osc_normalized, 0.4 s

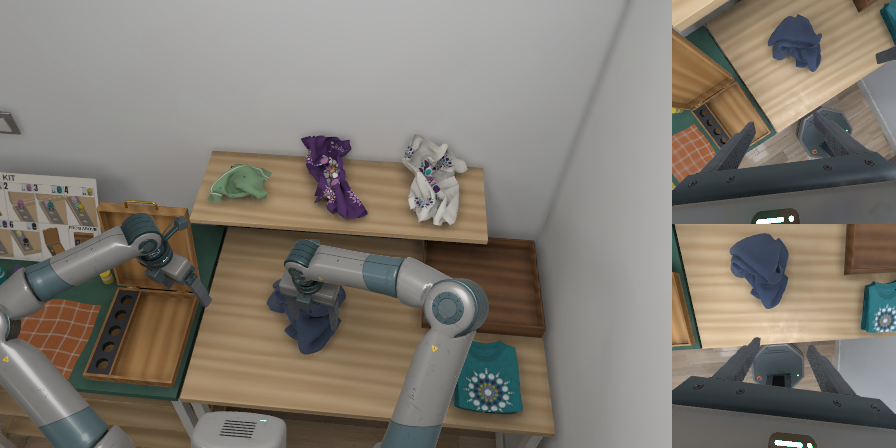R 512 -63 343, 6 -4 -100, -21 -98 2, 87. L 528 250 396, 12 -15 -98, -42 -90 8, 108. Base. Camera -268 -207 1637, 64 7 -76, 10 -100 -1

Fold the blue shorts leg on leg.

[0.210, 0.167, -0.420, -0.025, -0.056, -0.138, -0.14, 0.232, -0.006, -0.427, -0.073, -0.104, -0.277, -0.59, 0.000, 0.000, 0.000]
